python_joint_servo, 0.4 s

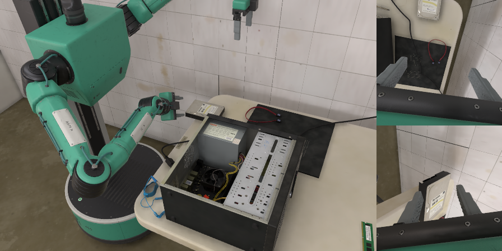R joints 67 30 -95 126 42 -36 93, 396 108 65, 12 82 -56, -33 57 75, 60. L joints 127 39 -108 85 117 -99 44, 611 246 386, 0 0 -100, 0 100 0, 110. Torso joints 521. Camera 975 -825 915, -38 65 -66, 89 46 -7
right.servo_j([1.176, 0.517, -1.661, 2.200, 0.732, -0.631, 1.631])
right.gripper.move(0.060)
left.servo_j([2.214, 0.679, -1.877, 1.489, 2.050, -1.725, 0.771])
left.gripper.move(0.110)
torso.move(0.521)

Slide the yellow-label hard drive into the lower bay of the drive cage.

right.servo_j([0.642, 0.609, -1.413, 2.220, 0.123, -0.453, 1.970])
left.servo_j([2.210, 0.681, -1.880, 1.495, 2.046, -1.719, 0.773])
torso.move(0.525)
